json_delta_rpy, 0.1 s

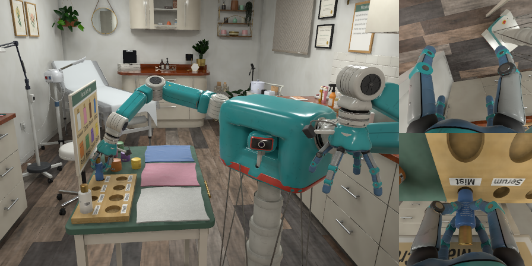R 540 -484 898, 33 -22 -92, 93 22 28, 30, tips 0 -20 122, 19 0 122, 0 24 122, -24 0 122. L 373 443 1136, 0 -1 -100, 0 -100 1, 126, tips 0 73 123, 73 0 123, 0 -73 123, -73 0 123. Base. Camera 1033 704 1426, -64 -72 -29, -75 66 2

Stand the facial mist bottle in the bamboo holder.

{"right": {"position": {"x": 0.2, "y": -0.7, "z": -1.9}, "grip": 0.12}}
